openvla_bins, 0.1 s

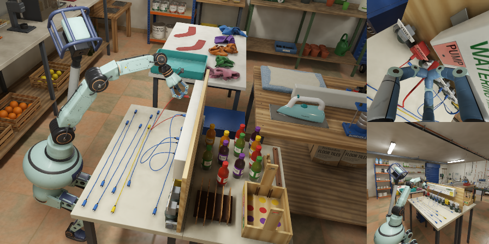R 1 -150 1762, 53 75 39, 22 33 -92, 0, tips 0 -8 133, 5 4 130, -8 7 134. Base. Camera 1165, 8 -80 -60

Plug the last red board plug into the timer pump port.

128 128 128 128 128 128 0 128 128 128 128 128 128 128 128 128 128 128 128
